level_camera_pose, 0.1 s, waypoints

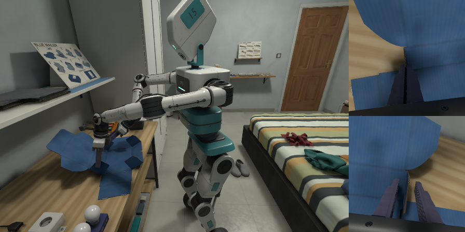R -463 547 945, -78 60 -18, -23 -1 97, 34. L -412 542 711, -25 97 -6, -23 0 97, 2. Base. Camera 616, -1 37 93, 100 3 0
R384637486422560482477499597034 L397635428475597494477500597002 B500500500

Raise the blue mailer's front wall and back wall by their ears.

R387637487423561482477500597040 L397636428476597494477500597000
